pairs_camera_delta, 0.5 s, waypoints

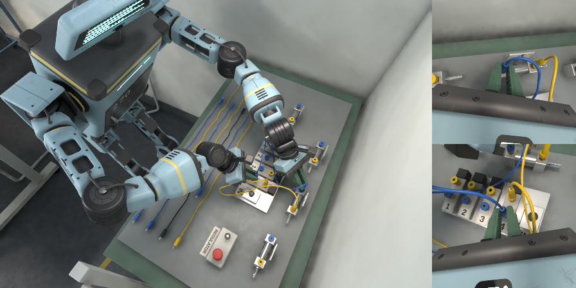R 129 108 929, 69 38 62, 0 85 -52, 11. L 287 133 910, 45 82 35, -76 56 -34, 11. Base. Camera 939, -1 -52 -86

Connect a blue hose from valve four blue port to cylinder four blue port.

R: position x=+1 y=+7 z=+13 rotation rx=+0.0 ry=-0.8 rz=+0.4 grip=-11 | L: position x=+2 y=+6 z=+12 rotation rx=+0.8 ry=-0.3 rz=+0.3 grip=-11 | base forward=+0 left=+0 turn_left=+0.0
